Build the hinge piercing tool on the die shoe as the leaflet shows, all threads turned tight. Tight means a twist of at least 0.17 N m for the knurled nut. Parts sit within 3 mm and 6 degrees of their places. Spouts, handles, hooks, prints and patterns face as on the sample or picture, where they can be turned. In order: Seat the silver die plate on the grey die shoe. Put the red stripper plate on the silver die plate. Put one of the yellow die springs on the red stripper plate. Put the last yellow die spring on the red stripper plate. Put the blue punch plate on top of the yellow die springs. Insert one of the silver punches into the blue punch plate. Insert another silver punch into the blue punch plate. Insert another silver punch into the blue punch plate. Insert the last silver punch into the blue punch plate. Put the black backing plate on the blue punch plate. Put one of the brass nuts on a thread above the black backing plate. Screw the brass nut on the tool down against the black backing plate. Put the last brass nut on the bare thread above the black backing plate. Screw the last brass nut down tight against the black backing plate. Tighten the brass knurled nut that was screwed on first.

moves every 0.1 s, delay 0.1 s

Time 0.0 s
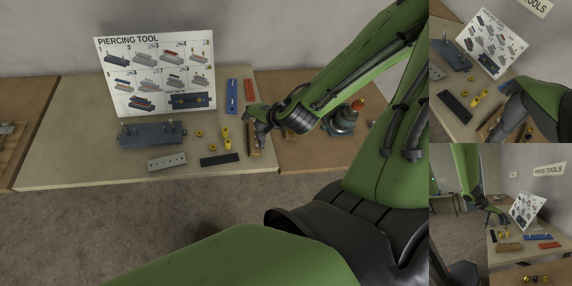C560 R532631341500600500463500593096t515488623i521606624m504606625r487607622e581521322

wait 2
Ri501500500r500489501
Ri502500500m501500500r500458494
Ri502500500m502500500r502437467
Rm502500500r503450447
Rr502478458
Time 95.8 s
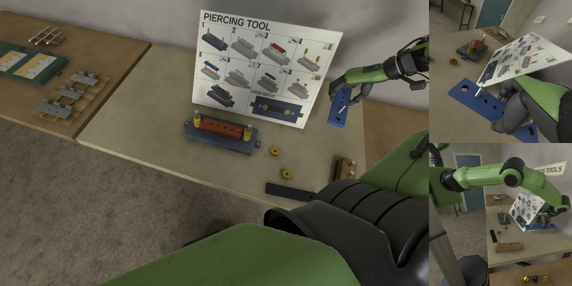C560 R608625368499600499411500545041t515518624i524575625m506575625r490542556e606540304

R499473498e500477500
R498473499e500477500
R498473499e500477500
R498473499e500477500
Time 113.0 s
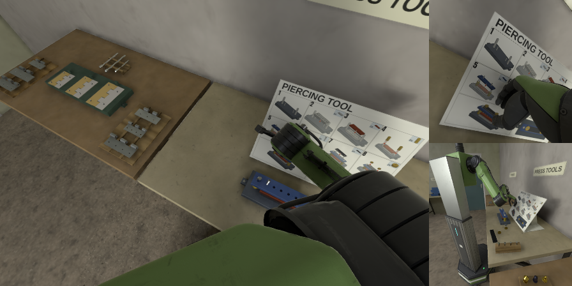C560 R561646333502600502569497572023t515528625i524565625m506566626r490541566e596611260

B499500434
R500500500 B499500430
B499500425
B499500421
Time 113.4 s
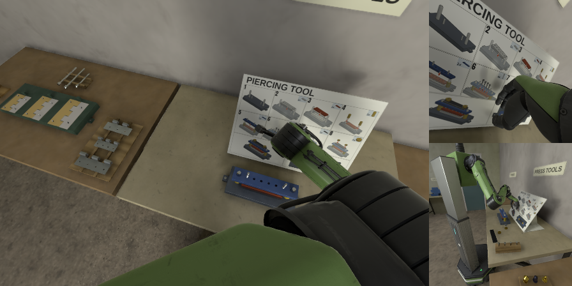C560 R561646333502600501570497572023t515528625i524565625m506566626r490541566e595611262

B499500418
B499500416
B499500415
B499500416
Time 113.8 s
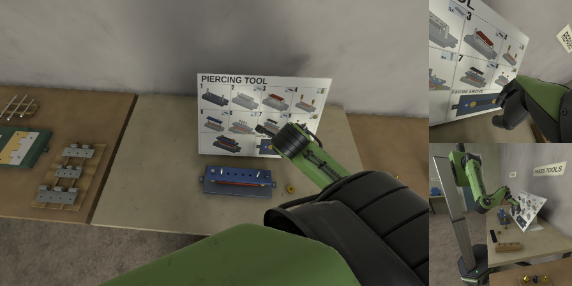C560 R561646333502600501570497572023t515528625i524565625m506566626r490541566e594611262

B499500417
B499500420
B500500422
B500500427
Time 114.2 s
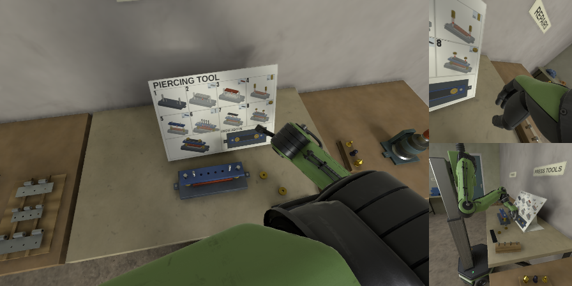C560 R561646333502600501570497572023t515528625i524565625m506566626r490541566e594611262

B499500432
B499500438
B499500444
B499500452
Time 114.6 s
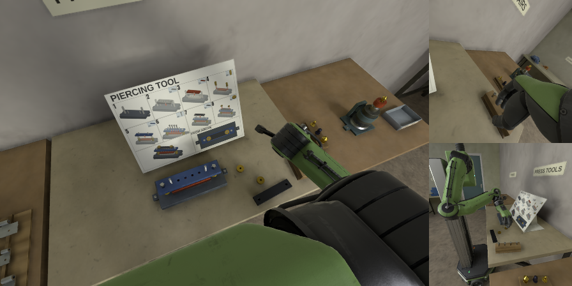C560 R561646333502600501570497572023t515528625i524565625m506566626r490541566e594611262

B499500460
B500500469
R499500501 B500500477
B500500486
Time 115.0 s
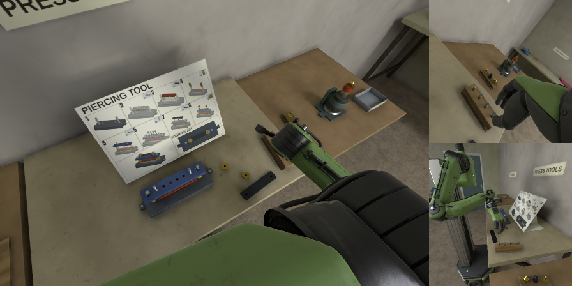C560 R561646334502600502570497572023t515528625i524565625m506566626r490541566e594611262

hold
hold
hold
R501502501500502500500 B500500500
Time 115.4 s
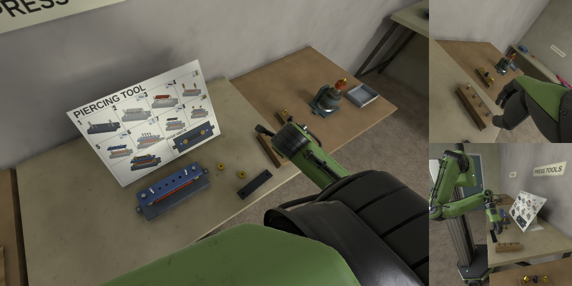C560 R561646334502600501570497572023t515528625i524565625m506566626r490541566e594612262

R504505503500505501500
R507509505499508501500
R509512506499510501500
R509513506499510501500
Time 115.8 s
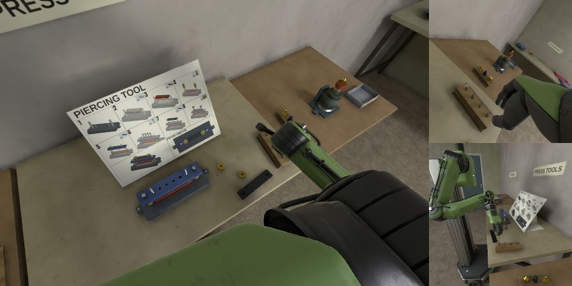C560 R563649335501600501574498567023t515528625i524565625m506566626r490541566e593612263

R508511505500509501500
R506507504500507501500
R504504503500505500500
R501501501500502500500
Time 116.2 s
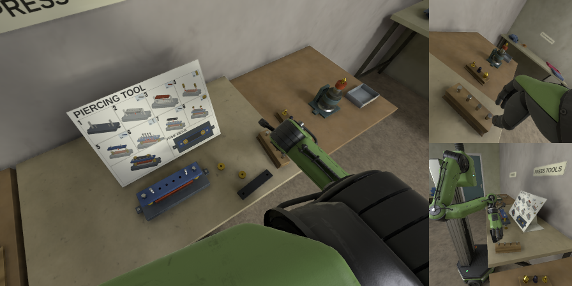C560 R566653337500600500583500556023t515528625i524565625m506566626r490541566e591614265

R500500500
hold
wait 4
R499502499
R499508499e500509500
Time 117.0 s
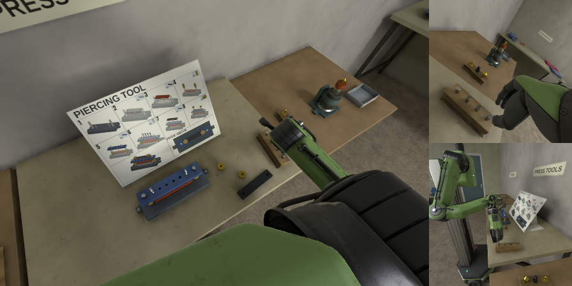C560 R566654337500600500583500555023t515528625i524565625m506566626r490541566e591614265

R500517500e500518500
R500523500e500523500
R499524501e499523500
R499520500e500522501
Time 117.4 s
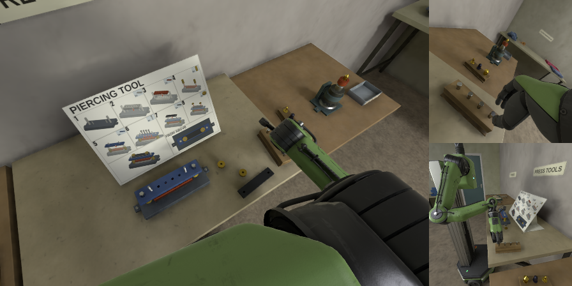C560 R566654337500600500583500555023t515528625i524565625m506566626r490541566e591614264

R499512500e500515501
hold
hold
hold
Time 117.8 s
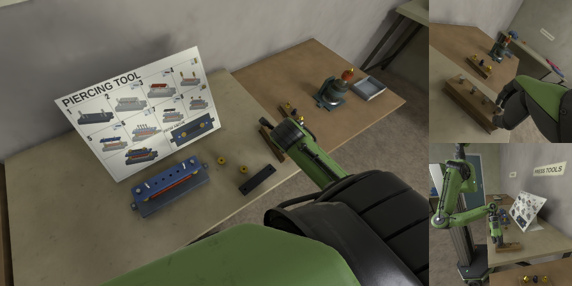C560 R566653337500600500583500555023t515528625i524565625m506566626r490541566e591614265

hold
Rt500504500i500498501m500495500
Rt500505500i500497501m500493500
Rt500505500i500496500m500493499
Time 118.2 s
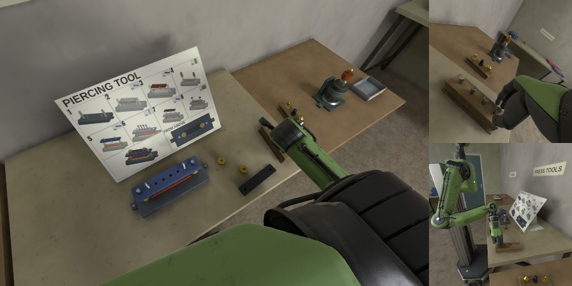C560 R566653337500600500583500555019t515529625i524564626m506563626r490541566e591614265

Rt500505500i500494500m500493499
Rt500505500i500494500m500494500
Rt500505500i500494500m500495500
Ri500493500m500495500
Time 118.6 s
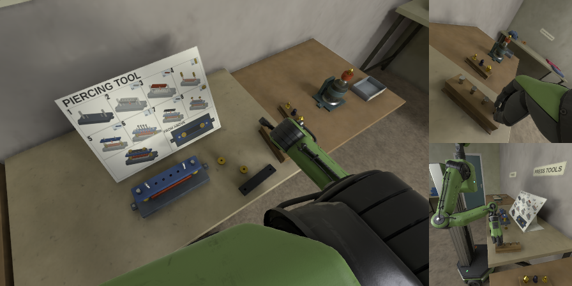C560 R566653337500600500583500555007t515535625i524558626m507555626r490541566e591614265

Rt500504499i499497499m500498499
Rt500505498r500500498
Rr500500497
hold
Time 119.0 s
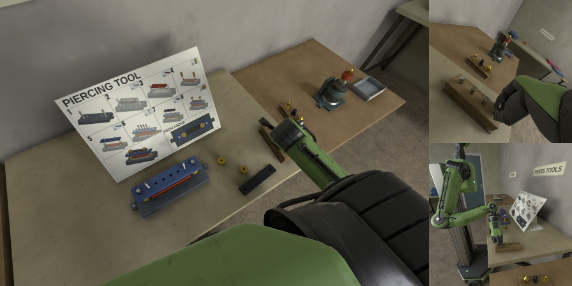C560 R566653337500600500583500555005t515536625i524557626m507554626r490541565e591614265

Rr500500498
hold
hold
R500496500e500495500
R500488500e500487500
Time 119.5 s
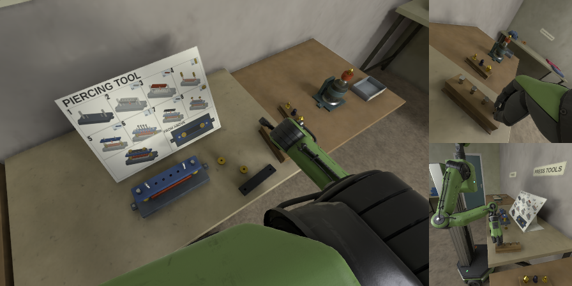C560 R566653337500600500583500555005t515536624i524558626m507554626r490541562e591614265

R500480500e500481500
R500479500e500479500
R500484500e500482499
R500492500e500491499
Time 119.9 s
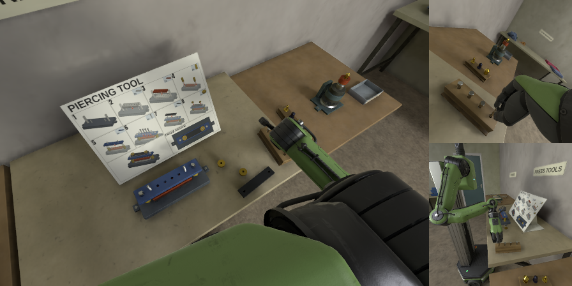C560 R566653337500600500583500555005t515536624i524558626m507554626r490541562e591614265

hold
hold
hold
hold
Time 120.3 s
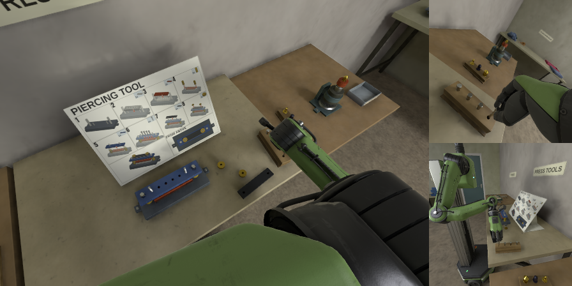C560 R566653337500600500583500555005t515536624i524558626m507554626r490541562e591614265

B498500498
B493500490
B485500478
R501499497 B476501466
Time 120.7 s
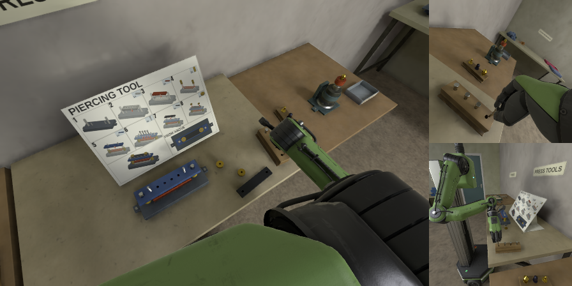C560 R566653337500600500583500555005t515536624i524558626m507554626r490541562e591614264

B467501455
R502499496 B460502445
B454503436
B450503430
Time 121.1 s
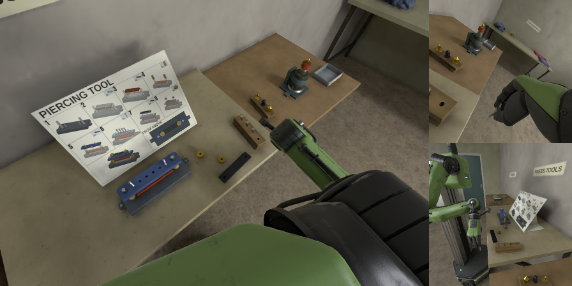C560 R566654337500600500583500555005t515536624i524558626m507554626r490541562e591614264

B446504427
B444504423
B442504421
B443504422
